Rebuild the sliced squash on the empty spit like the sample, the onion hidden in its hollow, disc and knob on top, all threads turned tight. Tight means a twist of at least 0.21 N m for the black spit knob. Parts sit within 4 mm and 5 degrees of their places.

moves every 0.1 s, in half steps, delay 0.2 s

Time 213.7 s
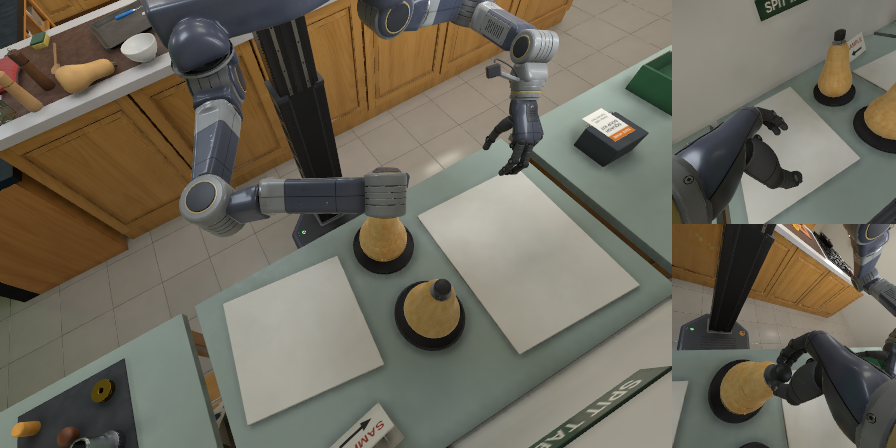C560 R504651351499600500518500598026t515527624i524567625m506568626r490540565l478539559e429607328 L576658382466593490471500596070t515495624i524411625m506411625r490460566l479461560e572624488

R498498501501594498500t501513497m499492498r500500497
R498498501501596498500t502514496i499493498m499491497r500500497l500500498e424476504
R498498501501590498500t502516496i499492498r500500497l500500498
R498498501501584498500t502517495m500491496l500500498
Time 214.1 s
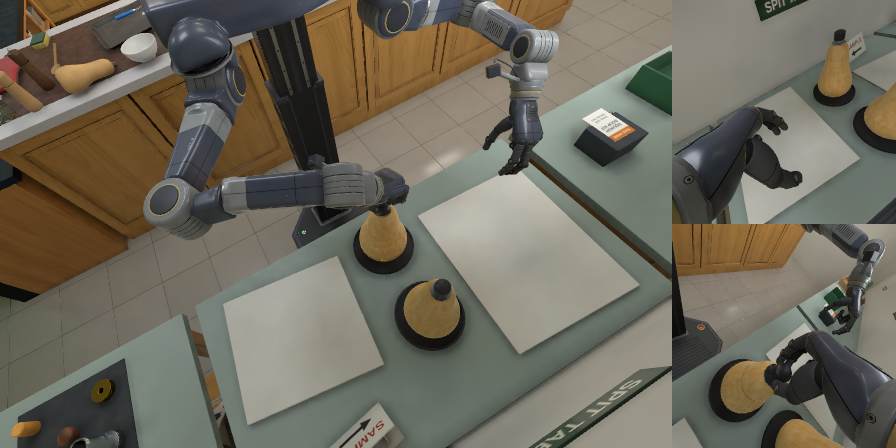C560 R504651351499600500574501568025t515528624i524567625m506568626r490540561l479540555e413607327 L575658382466593489471500596070t515495624i524411625m506411625r490460566l479461560e572624488

R498498501500578500500t502516495r500501497l500501498
R498498501500574500500l500501498
R498498501500572500500e511466499
R498498501500574500500r499501499l500501499
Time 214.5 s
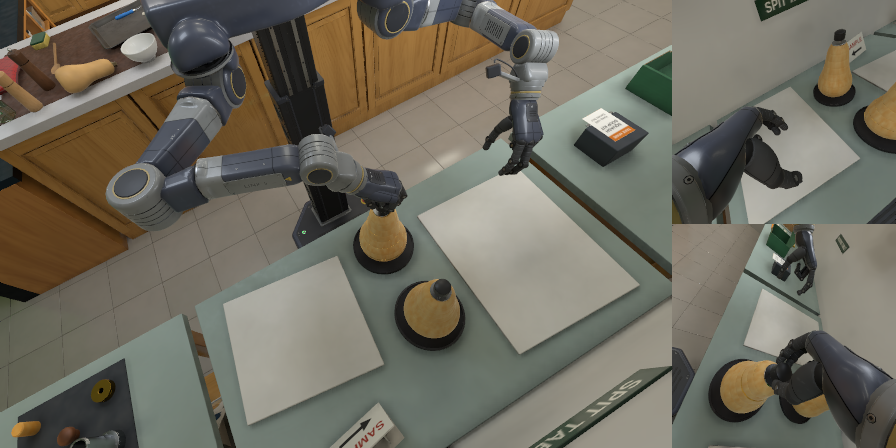C560 R504651351499600500599501512024t515528624i524567625m506568625r490541558l479540553e403597329 L576658382466593490471500596070t515495624i524411625m506411625r490460566l479461560e572624488

R499498502499576498500
R498498501498578499500e559490492
R498498499500586500500r500502499
R500498500500594500500e604492500
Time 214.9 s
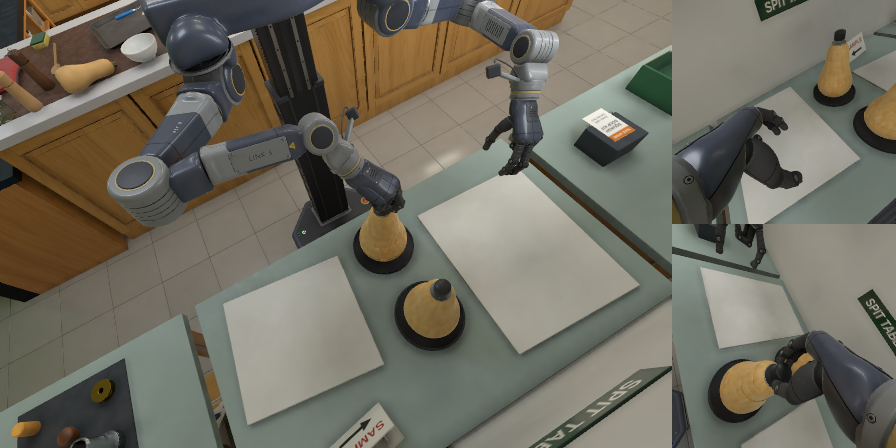C560 R504652352500600500590500457024t515528624i524567625m506568625r490542556l478542551e408592328 L576658382466593489471500596070t515495624i524411625m506411625r490460566l479461560e572623488

R500498500500596500500
R498498499500592500500e608506515
R498498499500578500500e585498517
R498498499499556502500t502511497i499495498m500494498e561476518
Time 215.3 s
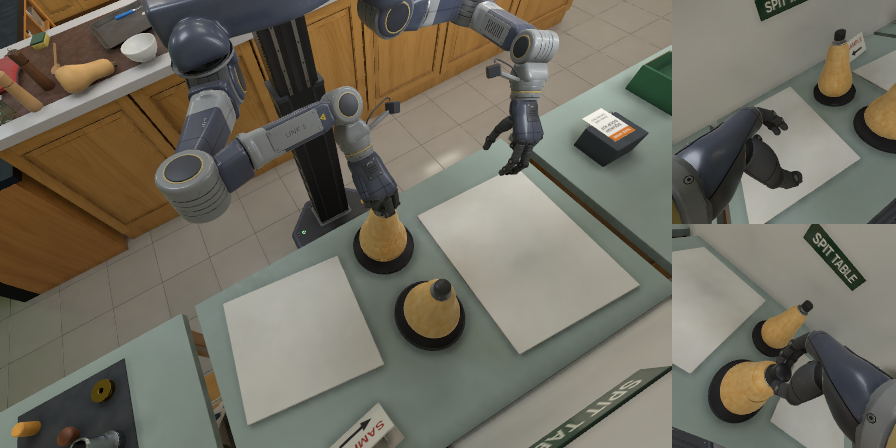C560 R504652352500600500542500409024t515528624i524566625m506567625r490543556l478542551e428591328 L576658382466593490471500596070t515495624i524411625m506411625r490460566l479461560e572624488

R496498501499528502500t501503500i500499500m500499500
R496498501500508500500t500499500i500501500m500501500
Rt500498500i500503500m500502500
Rt500497500i500504500m500503500
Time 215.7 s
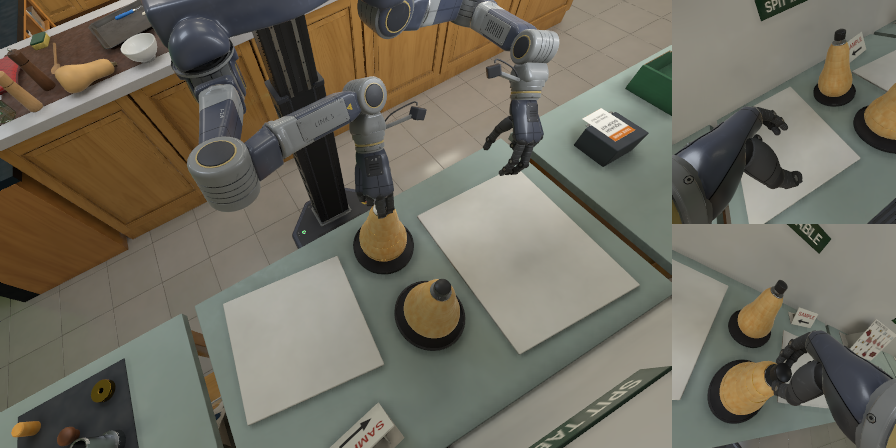C560 R504651351500600500509500400026t515526624i524567625m506568625r490543556l478542551e442589331 L576658382466593490471500596070t515495624i524411625m506411625r490460566l479461560e572624488

R498500501m500503500
hold
Rt500498500i500501500r500498504l501498502
Rl501497503
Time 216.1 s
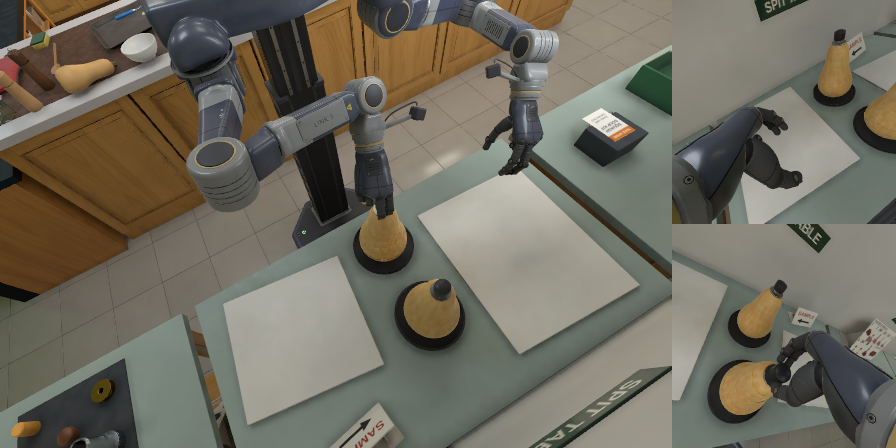C560 R504651351500600500509500400032t515524624i524570625m506571625r490543556l478542551e442589331 L576658382466593490471500596070t515495624i524411625m506411625r490460566l479461560e572624488

R496500501500484500500r500498507l500498505
R496500501500460500500r500500504e459484490
R496498501500434500500r500500504l501500503
R496498501500416500500l501500502
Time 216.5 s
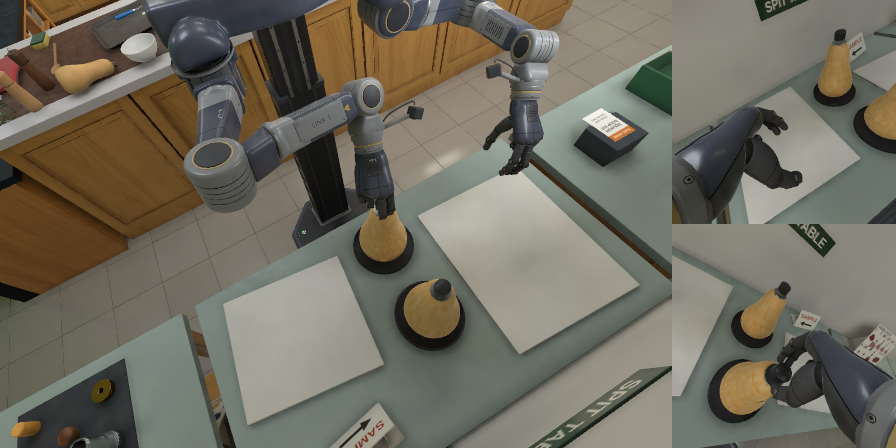C560 R504652351500600500518500402034t514522624i524571625m506572625r490541562l478539555e440589330 L576658382466593489471500596070t515495624i524411625m506411625r490460566l479461560e572624488

R496498501501406498500r500500502e394498491
R496498501501404498500r500500502l500500502
R498498501501412498500e407498504
R497498503501420498500r500499501e430482511
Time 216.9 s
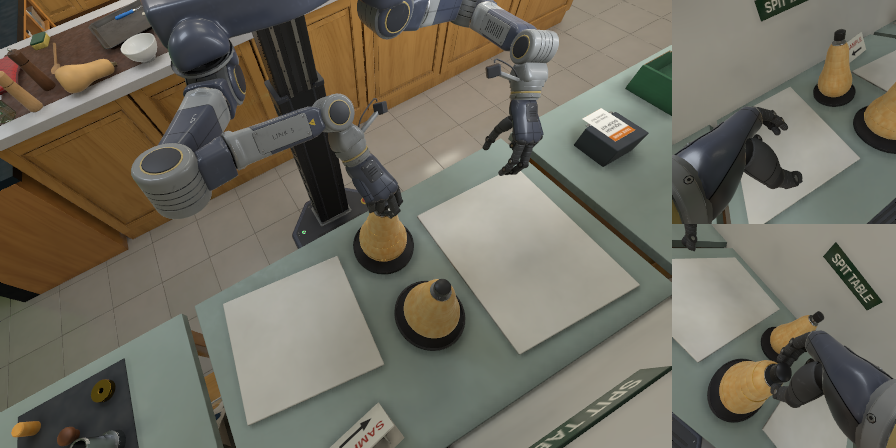C560 R504652351499600500573501432035t514522624i524571625m506572625r490541565l479539558e422587328 L575658382466593489471500596070t515495624i524411625m506411625r490460566l479461560e572624488

R498498501500426500500i499501500
R498498499501430498500
R501498498502434499500
R499498498502432499500e489560495
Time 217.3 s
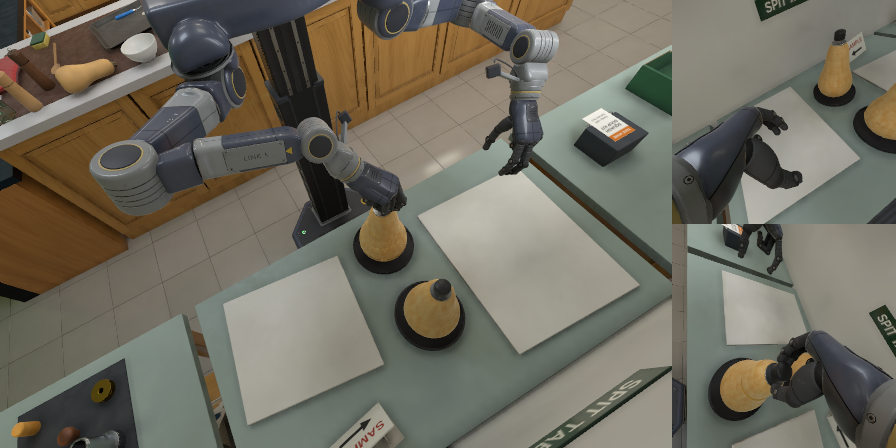C560 R504652352499600499599501486035t514522624i524572625m506572625r490540566l479539559e406584329 L576658382466593489471500596070t515495624i524411625m506411625r490460566l479461560e572624488

R498498499501426498500e504598493
R498500501500422500500
R498500501500414500500
R498498501498408499500
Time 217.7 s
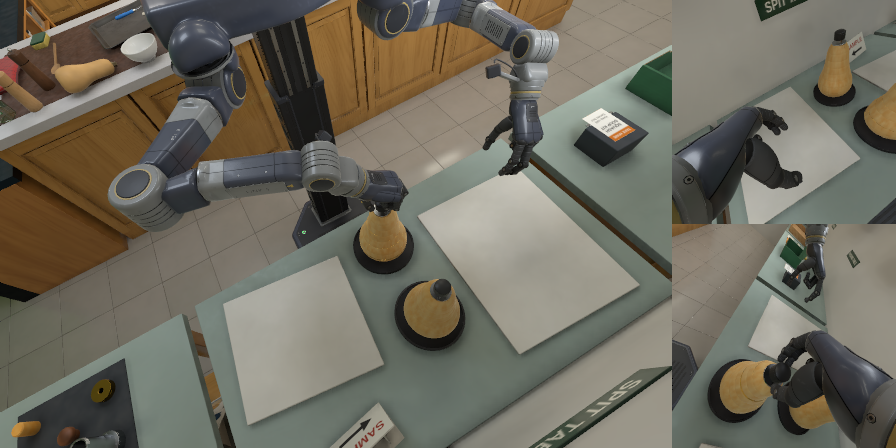C560 R504652351500600500592500538035t514522624i523572625m506572625r490540566l479539559e403598328 L576658382466593489471500596070t515495624i524411625m506411625r490460566l479461560e572624488

R498500501498406499500e578518496
R498500499500406500500t501503500i500498500m500497500
R500500500500416500500t501505500i500496500m500495500
R499500502500434500500t500505500i500496500m500495500e567492505
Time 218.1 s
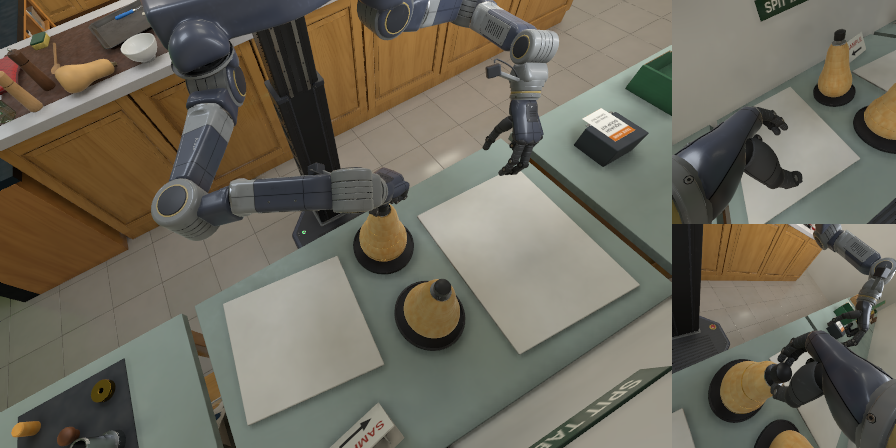C560 R504651351500600500547500588035t514522624i523572625m506572625r490540566l479539559e416607327 L576657382466593490471500596070t515495624i524411625m506411625r490460566l479461560e572624488

R498498501498462501500t500504500i500496500m500495500
R496500501498486501500t500499500i500496500m501500500
Rt500502499i500499500m500499499
R496500501500502500500t500509498i500497499m500496498r500500499l500500499
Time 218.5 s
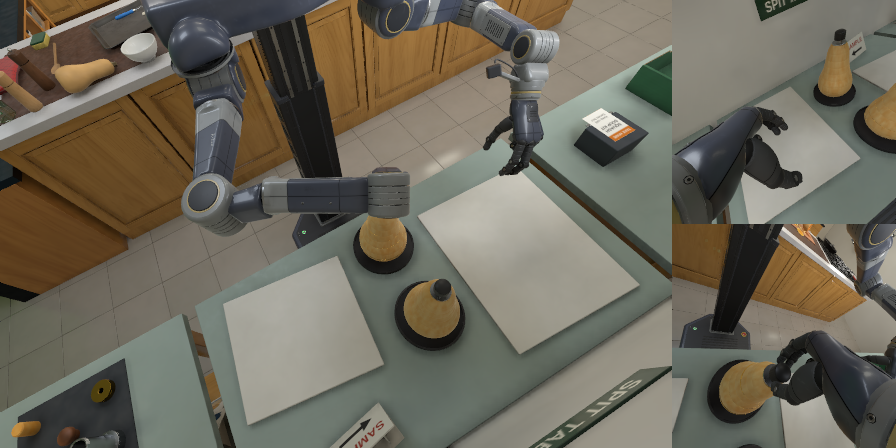C560 R504651351500600500508500600027t515525625i523568625m506567626r490540566l479539559e430606328 L576658382466593490471500596070t515495624i524411625m506411625r490460566l479461560e572624488

R496500499500520500500t501516496i500495498m499492497r500500497l501500497
R496498499500544500500t501516496i499494498e456502495
R496498501498568499500r500500497l501501497
R497498503498586499500t502514496i499493498m500491497r500500497l501500497e417504498
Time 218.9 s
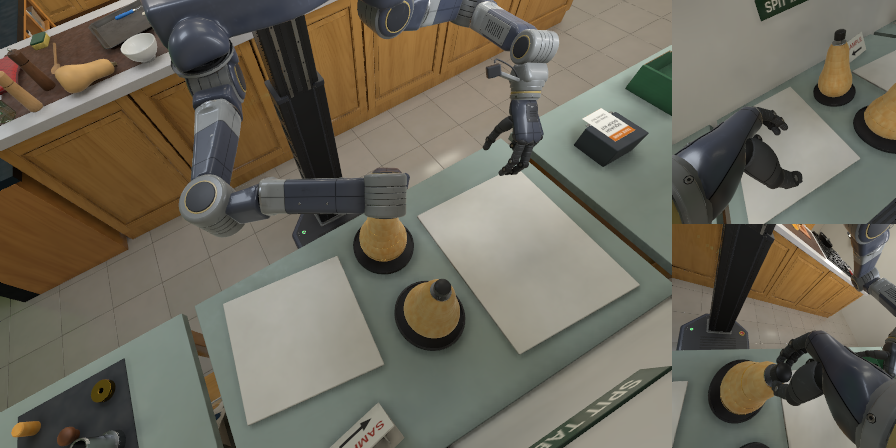C560 R504652351499600500518500598025t515527624i524567625m506567625r490540564l479539557e429607328 L576658382466593490471500596070t515495624i524411625m506411625r490460566l479461560e572624488

R498498501501594498500t502516496r500500497l500500498e414492502
R498498501501596498500r500500497l500500498
R498498501501590498500r500500497l500500498
R498498501501584498500l500501498e455450505
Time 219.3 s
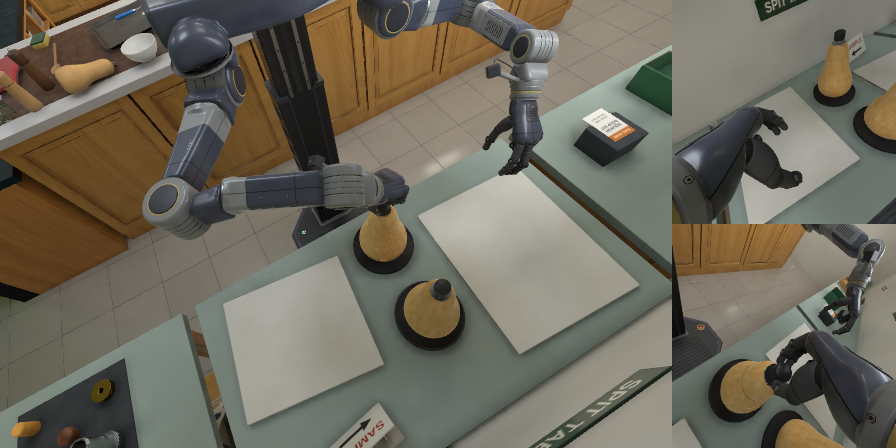C560 R504652351499600500574501568025t515528624i524567625m506567625r490540560l479539554e413606327 L575658382466593489471500596070t515495624i524411625m506411625r490460566l479461560e572624488

R498498501498580499500
R498498501500576500500t502514496r500501498l500501499e493454502
R498498501501574498500t502515496l500501499
R498498501501574498500e526480497
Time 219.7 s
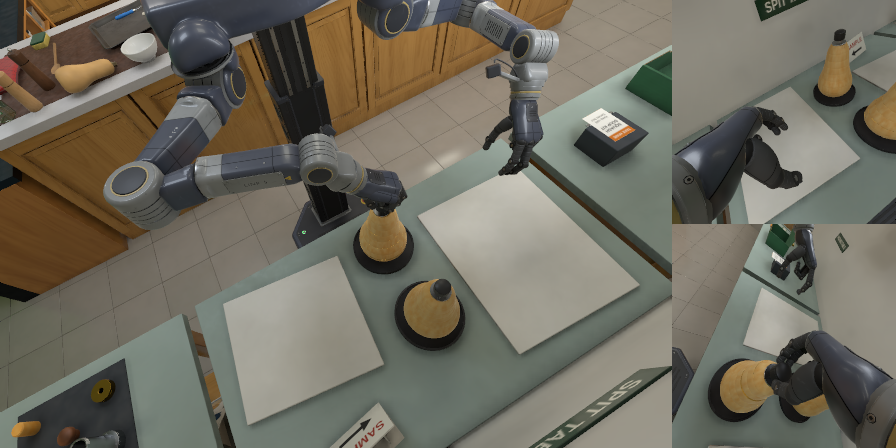C560 R504652351499600499599501511024t515528624i524567625m506567625r490540558l479540552e403596329 L576658382466593489471500596070t515495624i524411625m506411625r490460566l479461560e572624488

R499498502500576500500r499502499l500501499
R499498502500580500500
R499498502500588500500
R499498502500594500500e606496500
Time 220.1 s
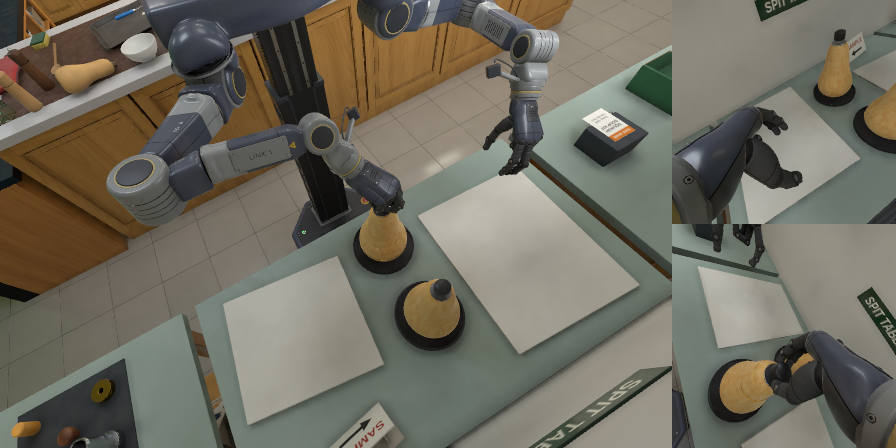C560 R504652351499600500590500456024t516528624i524567625m506567625r490542556l478541551e408591328 L576658382466593490471500596070t515495624i524411625m506411625r490460566l479461560e572624488

R500498500500596500500
R500498500500590500500
R498498501500576500500e586496519
R498498501499554502500t501510497i499496499m500495498e559470518
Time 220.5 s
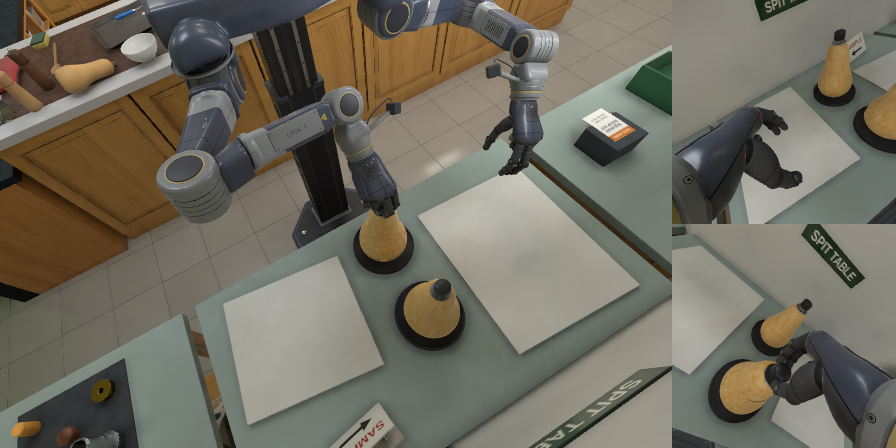C560 R504652351500600500540500408025t516527624i524567625m506566625r490542556l478542551e429591328 L576658382466593490471500596070t515495624i524411625m506411625r490460566l479461560e572624488

R498498499499526502500t500502500i500499500m500499500
R498498501500508500500t500499500i500501500m500501500
Rt501498500i500503500m500502500
Rt501497500i500504500m500504500
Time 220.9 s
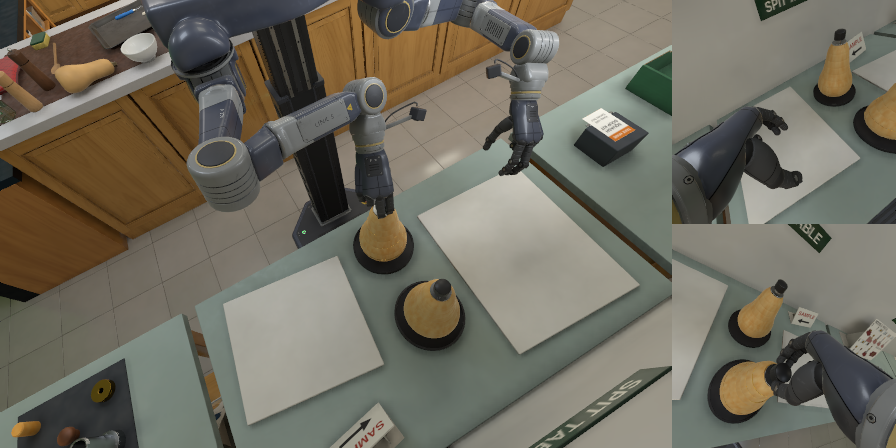C560 R504652351500600500509500400027t515526625i524567625m506567625r490542556l478542551e441589331 L576658382466593490471500596070t515495624i524411625m506411625r490460566l479461560e572624488

R498500501
Rt500498500i500501500
Rr500498503l500499501
Rr500498506l501498505
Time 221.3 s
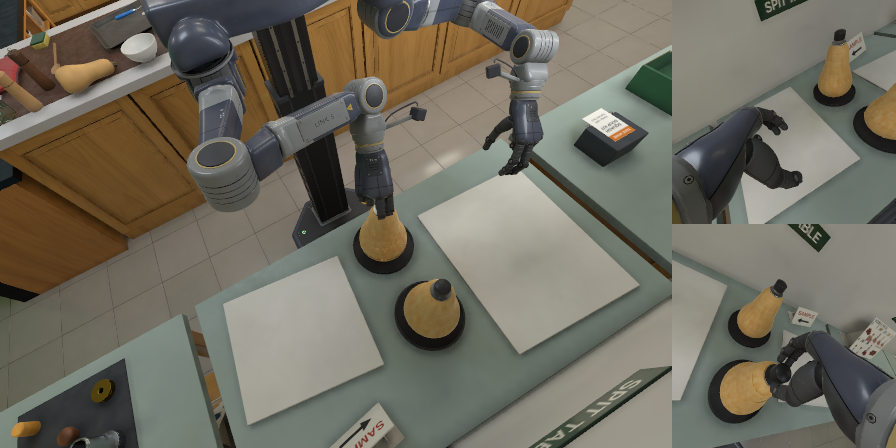C560 R504652351500600500508500400033t516523625i524571625m506571626r490542556l478542551e442589331 L576658382466593490471500596070t515495624i524411625m506411625r490460566l479461560e572624488

R496500501500490500500r500499505l500499504
R496500501500468500500t499499500i500500501r500500503l500499503
R496498499500444500500r500500502l501498503e443488487
R496498501500424500500i500501500r500500502
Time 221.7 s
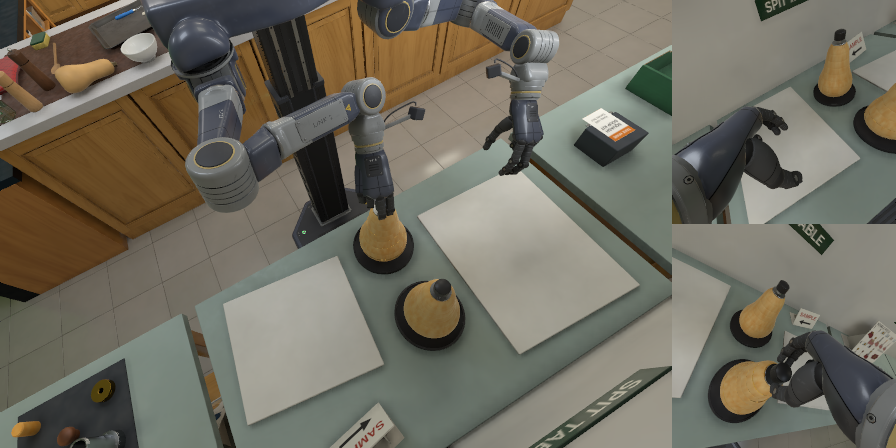C560 R504652352500600500515500401034t516522624i524571625m506571626r490540561l478540555e441589330 L576658382466593489471500596070t515495624i524411625m506411625r490460566l479461560e572624488

R496498501500410500500r500500502l501499502e396492486
R495498503501404498500r500500502l500500501
R498498501501408498500r500500502l500501501e398500501
R498498501501416498500r500500502e422484510
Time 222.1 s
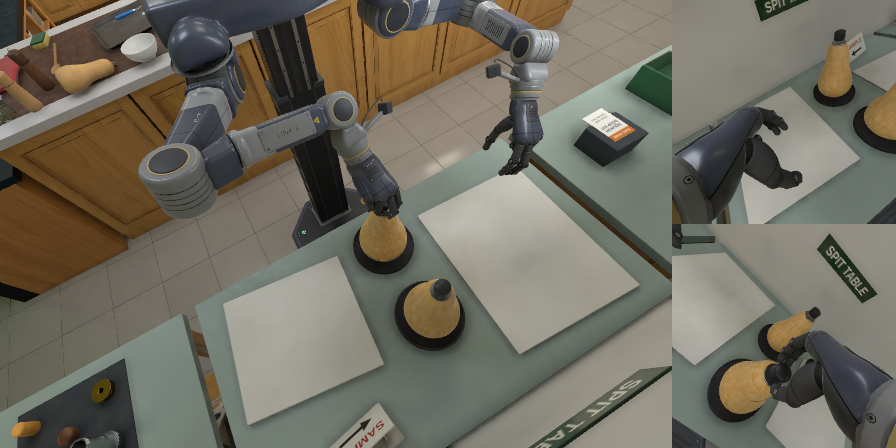C560 R504652351499600500568501427035t515522625i524572625m506571626r490540564l479538558e424587328 L575658382466593489471500596070t515495624i524411625m506411625r490460566l479461560e572624488

R498498501501424498500l500501501
R498498499501428498500
R498498499501432498500
R498498499501434498500
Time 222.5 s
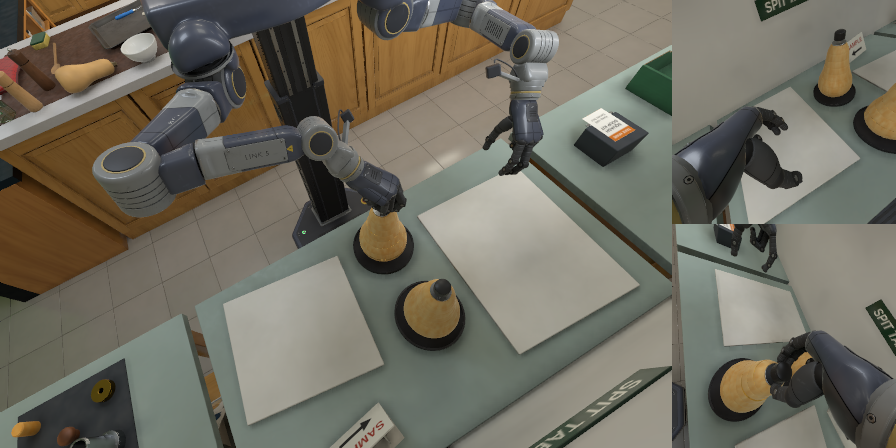C560 R504652352499600499598501481035t515521625i524572625m506571626r490540566l478539559e407585329 L576658382466593489471500596070t515495624i524411625m506411625r490460566l479461560e572624488

R498498499500430500500e500582494
R498500499500424500500e521596494
R498502501500418500500
R498500499500410500500
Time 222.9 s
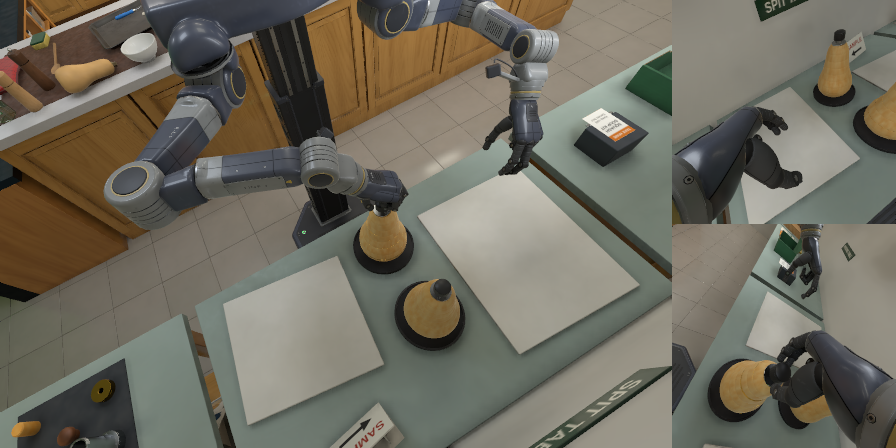C560 R504651351500600500595501532035t515521625i524572625m506571626r490540566l478539559e403596328 L575657382466593490471500596070t515495624i524411625m506411625r490460566l479461560e572624488

R499498502500404500500e575520495
R499500502500404500500
R498500499498412499500t500506500i500496500m500495500
R498500501498426499500e576492504
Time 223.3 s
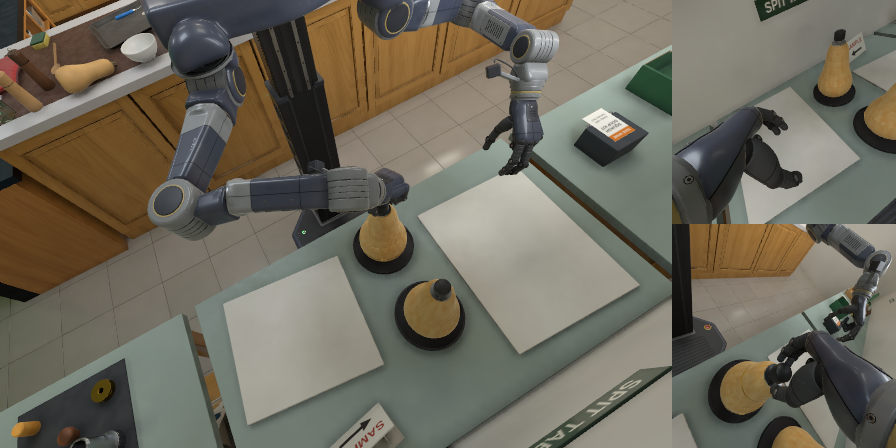C560 R504652351500600500552500585035t515521625i524572625m506571626r490540566l478539559e415607327 L576657382466593490471500596070t515495624i524411625m506411625r490460566l479461560e572624488

R498498501499450502500i500496500m500494500
R496498499499478502500t500500499i500496500m500499500
R496500499498494499500i500496500
Rt499501500i499500500m500498499
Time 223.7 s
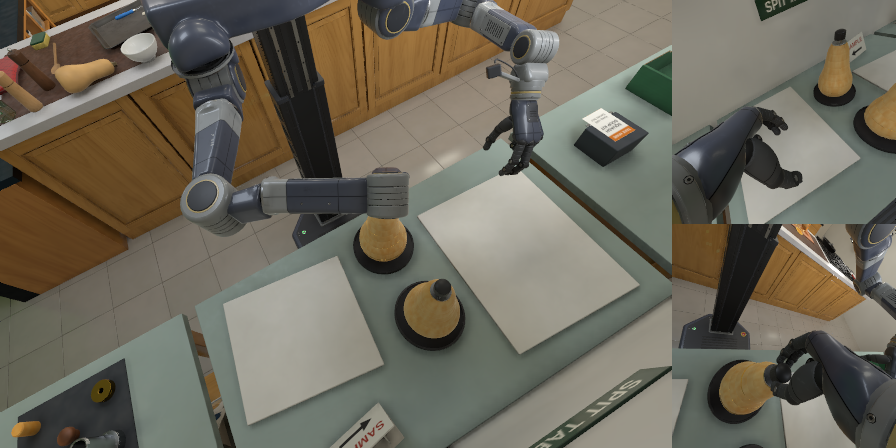C560 R504652351500600501508499600028t516525625i524568625m506567626r490540566l478539559e430606328 L576658382466593490471500596070t515495624i524411625m506411625r490460566l479461560e572624488

R496500501500510500500t500512498i499496499m500492497r500500499
R498500501500528500500t502523493i498490497m500487495r500500497l501500498
R498498499500548500500t503532488i498485495m500483493e456502495
R496498501500564500500t504530489r500500497l501501497
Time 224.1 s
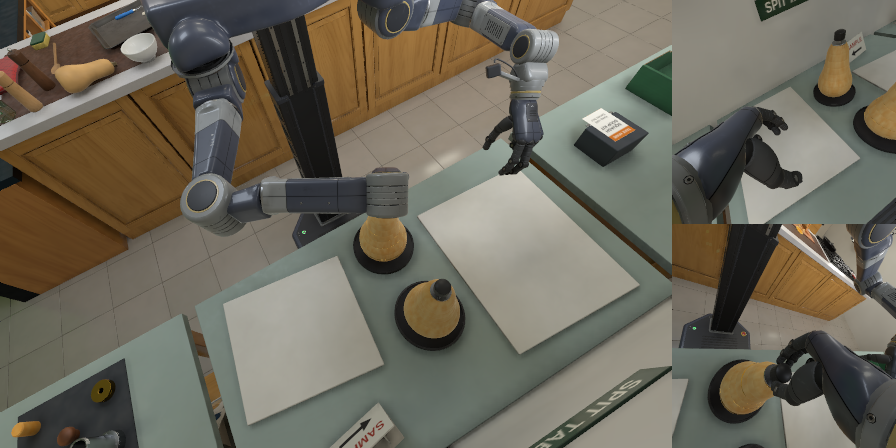C560 R504652351500600500512500599025t515526624i524566625m506567626r490540566l478539559e430607328 L576658382466593489471500596070t515495624i524411625m506411625r490460566l479461560e572624488

R496498501498574499500m499483493r500500497
R498498501498576499500l501500498e433492501
R498498501501576498500r500500497l500500498
R496498501501578498500e440478505
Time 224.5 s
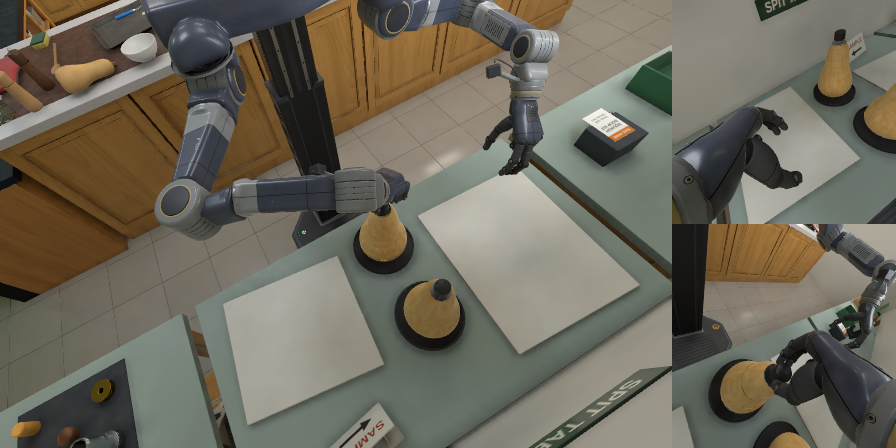C560 R504652351499600499558501581024t515528624i524566625m506567625r490540562l479540556e417608327 L576658382466593489471500596070t515495624i524411625m506411625r490460566l479461560e572624488

R498498501501578498500r500501497l500500498
R498498501500576500500e466448502
R498498501500576500500r500501498l500501498
R498498501500574500500e496466501
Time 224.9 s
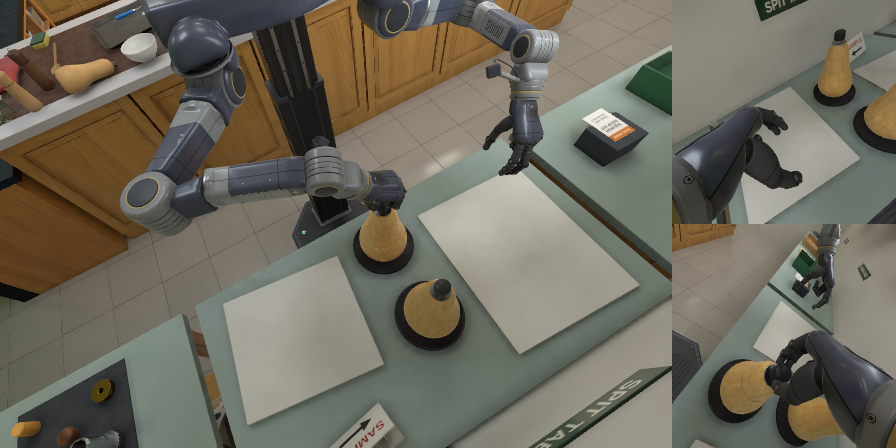C560 R504652351500600500593500536023t515528624i524566625m506566625r490541559l479540553e405603328 L576658382466593490471500596070t515495624i524411625m506411625r490460566l479461560e572624488

R498498501500574500500e509492497
R498498501500576500500r500501499l500501499
R498498501498578499500
R498498501498578499500
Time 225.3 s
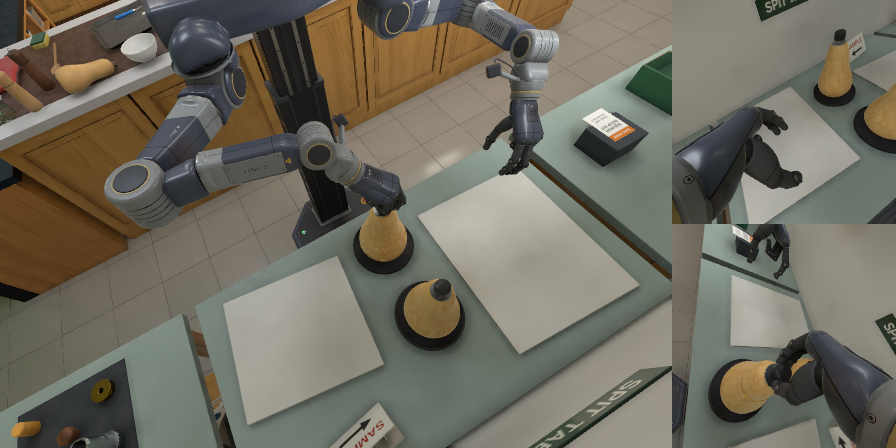C560 R504652352499600500598501480023t514528624i524565625m506567625r490541557l478541552e404595328 L576657382466593489471500596070t515495624i524411625m506411625r490460566l479461560e572624488

R498498499500578500500t506529489r499501499
R498498499500578500500e584494498
R496498499500578500500
R496498499500578500500e592486513
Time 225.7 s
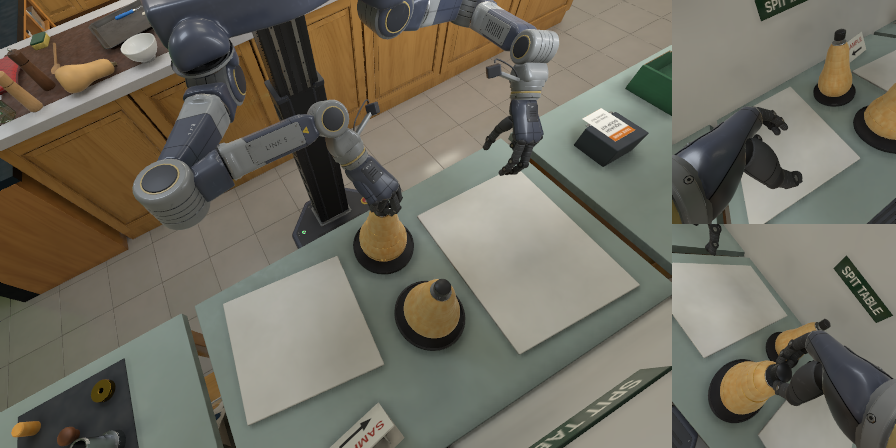C560 R504652352500600500571500429023t513528624i524565625m506567625r490542556l478542551e417594327 L576658382466593489471500596070t515495624i524411625m506411625r490460566l479461560e572624488

R496498499500574500500t509530489
R496498501500562500500e564488515
R496498501500544500500t506519495i499493498m500490496e545470516
Rt501503500i500499500m500498500e524468511
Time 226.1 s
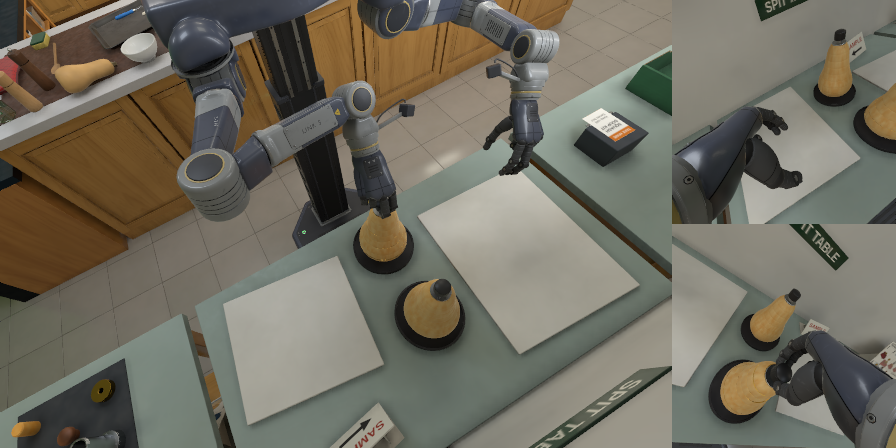C560 R505652352500600500523500403023t512528624i524565625m506567626r490543556l478542551e436593329 L576658382466593490471500596070t515495624i524411625m506411625r490460566l479461560e572624488

R496498501499506502500t500499500i500501500m500501500
Rt501498500i499503500m500502500
Rt501497500i499504500m500503500
Rt502494500i500506500m500506500r500499501l500499501
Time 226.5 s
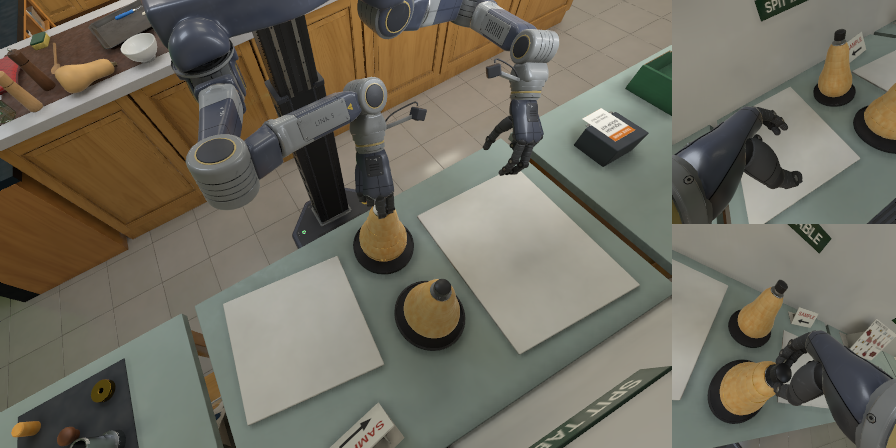C560 R504652351500600500509500400027t511526624i525566625m506568626r490543556l478542551e442588331 L576658382466593490471500596070t515495624i524411625m506411625r490460566l479461560e572624488

R498498501t502495500i500507500m500504500r501497503l500500503
Rt502497500i500503500m500502499r500498506l500499503
R498498501501494498500t502499500l501498506
R498500501501478498500r500500503e478488496
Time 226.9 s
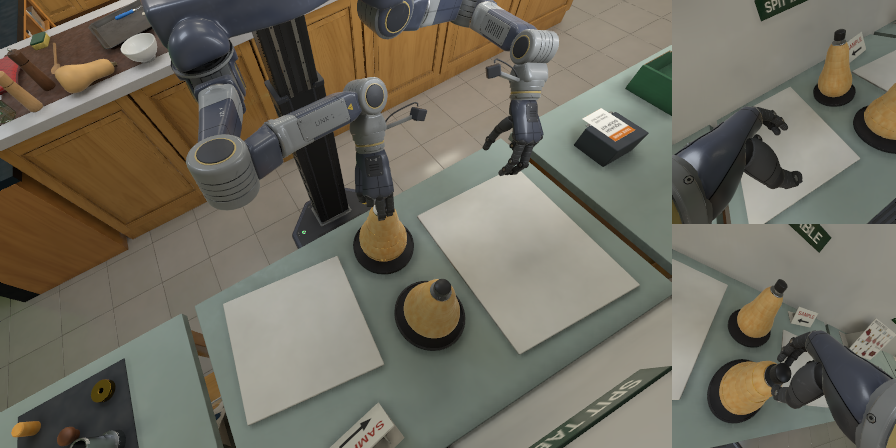C560 R504652351499600500509500400038t513520624i524573625m506573626r490540558l478541553e442588331 L576658382466593490471500596070t515495624i524411625m506411625r490460566l479461560e572624488

R496500501500460500500t501500500r500500502l500500503
R496498501500444500500r500500502l500500502
R496498501500438500500t501505500i500496500m500495500r500500504e434494489
R496498501498446499500r500500503
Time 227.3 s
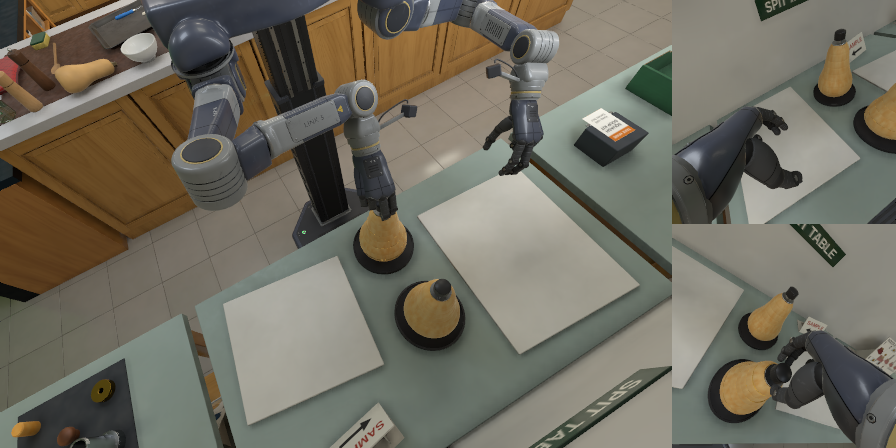C560 R504652351500600500530500405038t515520624i524573625m506573625r490540563l478540558e437586330 L576658382466593489471500596070t515495624i524411625m506411625r490460566l479461560e572624488

R496498501501462498500t500505500i500496500m500495500l501500501
R498500501501482498500t500504500i500496500m500495500
Rt500504500i500496500m500495500
Rt500499500i500496500m500501500
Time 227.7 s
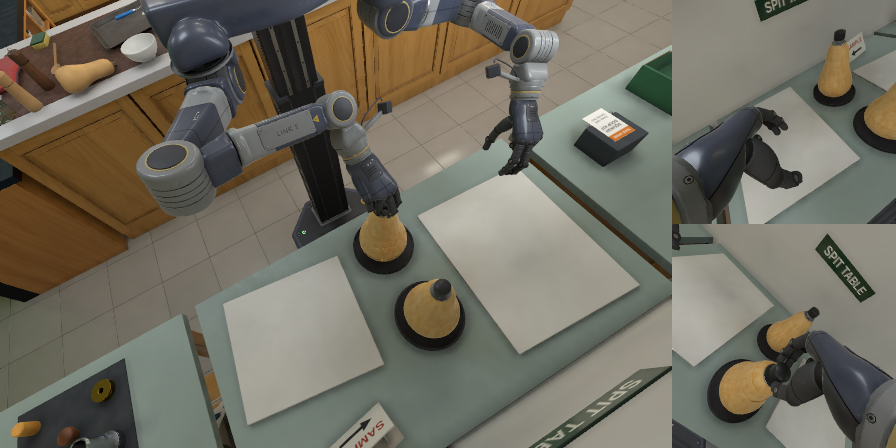C560 R504652351500600500561500421028t515525624i524569625m506568625r490540566l479539560e425585328 L575658382466593490471500596070t515495624i524411625m506411625r490460566l479461560e572624488

Rt501509498i499497499m500496498r500500499l500500499
Rt502521494i498493498m499491496r500500497l500500497
R497498503500506500500t502526492i498490497m499488496
R498498501500516500500t502521494i499491498m500490497r500500497l501500497
R498498499500528500500t503523492i499488496m500487495r500500497e530498503
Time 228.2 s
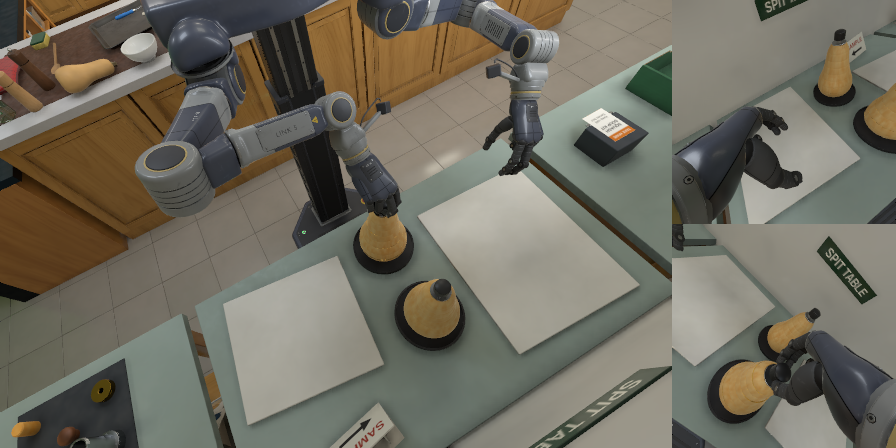C560 R504652351500600500561500421024t515527624i523567625m506566625r490540564l479539558e424586328 L576658382466593490471500596070t515495624i524411625m506411625r490460566l479461560e572624488

R498498499500540500500t504526490i498487496m500485494r500500497l501501498
R498500499500546500500t506529489i498486496m499484494r500500497l500500498e553502510
R496498499500548500500t508529489i497487496m499484493r500500497l500500498
R496498501500544500500t511530489i497488496l500500498
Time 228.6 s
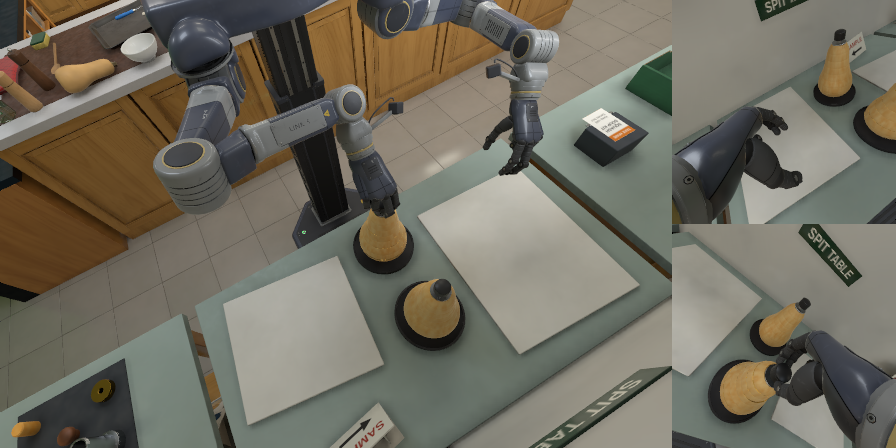C560 R504652352500600500541500409023t510528624i524565625m507567625r490540561l479540555e431586329 L576658382466593489471500596070t515495624i524411625m506411625r490460566l479461560e572624488

R496498501500538500500t512530489r500501498l500501498
R494498500500528500500t508519495i499493498m499490497l500500499e527502508
Rt502503500i500499500m500498500r500500501l500500501
Rt500499500i500501500m500501500
